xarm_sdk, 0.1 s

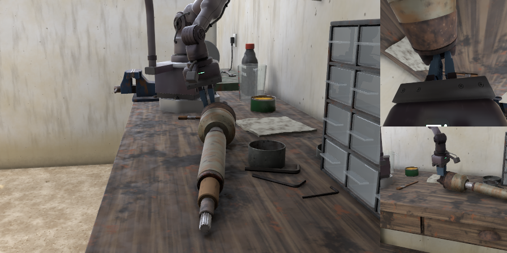R 235 -358 979, 17 15 -97, -92 -34 -21, 9. Camera 626 -1290 1169, -42 87 -25, 90 43 -2
arm.set_servo_cartesian([234.5, -357.8, 979.2, -167.8, 4.5, -68.5])
arm.set_gripper_position(82)

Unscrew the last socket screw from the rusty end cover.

arm.set_servo_cartesian([234.1, -358.0, 978.6, -167.7, 4.8, -69.1])
arm.set_gripper_position(1)
